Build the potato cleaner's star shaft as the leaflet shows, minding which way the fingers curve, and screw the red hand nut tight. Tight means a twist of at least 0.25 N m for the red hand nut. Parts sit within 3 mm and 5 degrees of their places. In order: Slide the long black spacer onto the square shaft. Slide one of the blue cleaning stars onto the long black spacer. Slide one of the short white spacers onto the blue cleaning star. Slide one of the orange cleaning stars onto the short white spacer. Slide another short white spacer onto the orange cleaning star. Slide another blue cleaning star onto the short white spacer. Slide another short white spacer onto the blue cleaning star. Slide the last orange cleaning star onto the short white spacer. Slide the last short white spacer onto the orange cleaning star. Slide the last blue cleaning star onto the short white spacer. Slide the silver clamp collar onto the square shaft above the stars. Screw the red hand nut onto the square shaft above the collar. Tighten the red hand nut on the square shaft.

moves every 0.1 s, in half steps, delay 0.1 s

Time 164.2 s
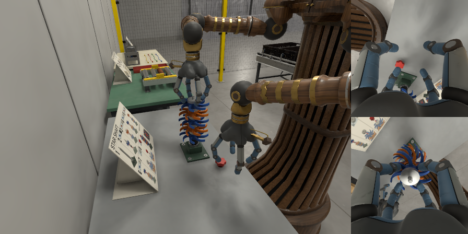C528 R515587454499600500597501525069t500456679i545500679m500545678r456500678e529512558 L552630396500600500490500401095t500562679i552500679m500448679r438500679e623527326

hold
Lt500502501i503500501m500497501r498500501
Lt500514503i516500504m500484504r486500503
Lt500528503i533500504m500463504r473500503
Lt500536500i548500499m500457500r460500499
Lt500531496i538500496m500460495
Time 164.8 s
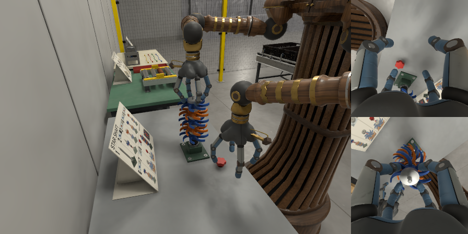C528 R515587454499600500597501525069t500456679i545500679m500545678r456500678e529512558 L552630396500600500490500401158t500591683i585500684m500414683r410500682e623527326

Li524500495m500476495r480500496
Lt500506498
Lt500503500
Lt500502500m500499500
Li501500500
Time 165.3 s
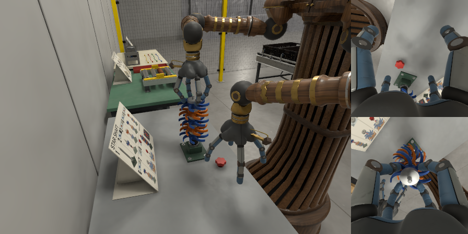C528 R515587454499600500597501525069t500456679i545500679m500545678r456500678e529512558 L552630396500600500490500401195t500610679i609500679m500390679r391500679e623527326

hold
Lt500495501i493500502m500506501r508500502
Lt500472508i482500505m500518505r518500505
Lt500472508i482500505m500518505r518500505
Lt500472506i482500504m500518504r518500504
Lt500482502i482500503m500518503r518500503
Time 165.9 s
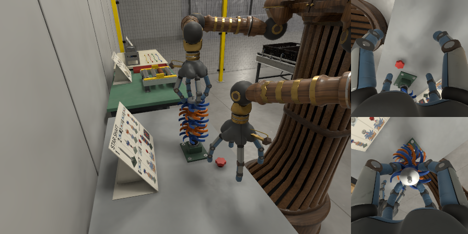C528 R515587454499600500597501525069t500456679i545500679m500545678r456500678e529512558 L552630396500600500490500401157t500584687i593500684m500407683r407500683e623527326

Lt500487500i482500502m500518502r518500502
Lt500491499i482500501m500518501r518500501
Lt500492498i482500500m500518500r518500500
Lt500491497i484500499m500518499r517500499
Lt500489496i488500498m500514498r513500498
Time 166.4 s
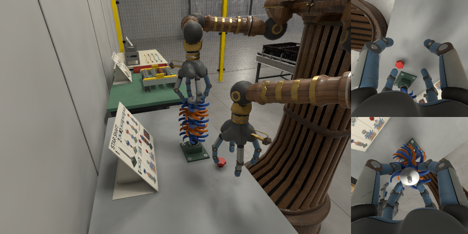C528 R515587454499600500597501525069t500456679i545500679m500545678r456500678e529512558 L552630396500600500490500401109t500563686i565500686m500435685r435500686e623527326

Lt500488496i491500498m500510498r509500498
Lt500488495i493500498m500507498r507500498
Li493500497m500506497r506500497
R501490504 L500500508500494500500i494500497m500506497r505500497
R501476504 L497504520500484500500i495500497m500505497r505500497
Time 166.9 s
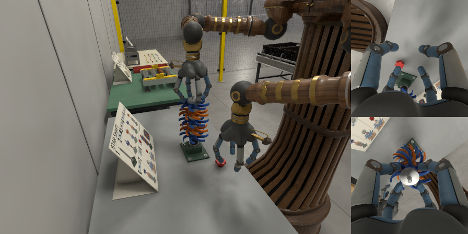C528 R515587454499600500597501525069t500456679i545500679m500545678r456500678e529512558 L552630396500600500490500400076t500546679i551500682m500450682r450500682e623528326

R501460504e502480499 L495508530500470500500i495500498m500504498r504500498
R501450504498502501500e504468499 L493510537500456500500
R498450516497506505500e506472518 L493510539500444500500i498500499
R492456535494508509500e509480541 L495510540500438500500
R484472560487514513500e514490577 L495510538498436500500
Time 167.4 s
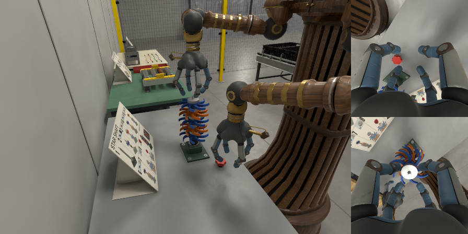C528 R514576457496600498597504522069t500456679i545500679m500545678r456500678e531504564 L550633404500600500529500404071t500545679i545500679m500455679r454500679e616535330

R475496589481520518500e524504615 L493510537500436500500
R468526606477524525500e534524640 L493510537500436502500
R465550611472530530500e545544645 L495512538500436502500
R469568604470532532500 L495510538500436500500
R475580595472532532500 L495510538500438500500
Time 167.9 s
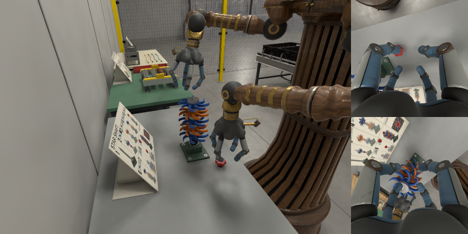C528 R505581481472594482596528497069t500456679i545500679m500545678r455500678e542512601 L548636414500600500579500439071t500545679i545500679m500455679r455500679e610545334

R478586583472530530500 L494512535500442500500
R481592571475528529500 L494512534500446500500
R483594564477526527500 L494510532500454500500
R485588554480522524500 L495508528500468500500
R487576544486518517500 L497506520500482500500
